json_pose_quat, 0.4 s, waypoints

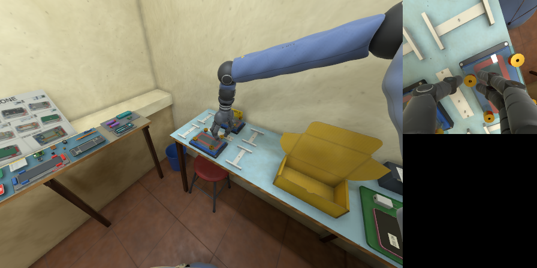R 748 -38 66, 0 -1 -100, -51 86 0, 28, tips 0 -26 177, 15 24 178, -15 24 178. Base. Camera 141 7 581, 76 10 -64, 12 -99 0
{"arm": {"position": [0.748, -0.038, 0.066], "rotation": [0.001, 0.266, -0.964, 0.002], "gripper": 0.028, "thumb": [0.000, -0.026, 0.177], "index": [0.015, 0.024, 0.178], "middle": [-0.015, 0.024, 0.178]}, "base": [0.000, 0.000, 0.000]}

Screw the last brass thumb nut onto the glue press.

{"arm": {"position": [0.749, -0.037, 0.066], "rotation": [0.001, 0.602, -0.799, 0.001], "gripper": 0.027, "index": [0.015, 0.023, 0.178]}, "base": [0.000, 0.000, -0.001]}
